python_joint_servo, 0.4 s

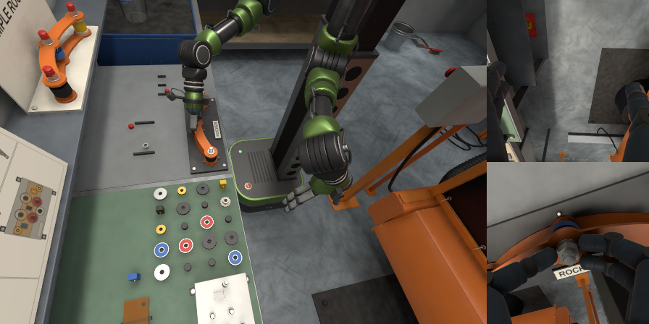R joints -43 16 70 24 -57 137, 445 161 65, -1 -6 -100, -21 -98 6, 21, tips 0 -19 129, 12 19 130, -12 19 130. L joints 64 -8 109 -40 -108 -77, 161 540 130, 3 8 -100, -100 7 -2, 126, tips 0 75 145, 12 -74 147, -12 -74 147. Torso joints 825. Base. Camera 466 720 702, -21 -50 -84, -97 20 12
right.servo_j([-0.745, 0.282, 1.220, 0.420, -1.001, 2.388])
right.gripper.move(0.021)
right.move_thumb(0.000, -0.019, 0.129)
right.move_index(0.012, 0.019, 0.130)
right.move_middle(-0.012, 0.019, 0.130)
left.servo_j([1.116, -0.142, 1.904, -0.692, -1.892, -1.340])
left.gripper.move(0.126)
left.move_thumb(0.000, 0.075, 0.145)
left.move_index(0.012, -0.074, 0.147)
left.move_middle(-0.012, -0.074, 0.147)
torso.move(0.825)
base.move(0.000, 0.000, 0.000)

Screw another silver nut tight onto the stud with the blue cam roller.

right.servo_j([-0.700, 0.414, 1.021, 0.648, -1.415, 1.563])
right.move_thumb(0.000, -0.020, 0.130)
right.move_index(0.012, 0.018, 0.130)
right.move_middle(-0.012, 0.017, 0.130)
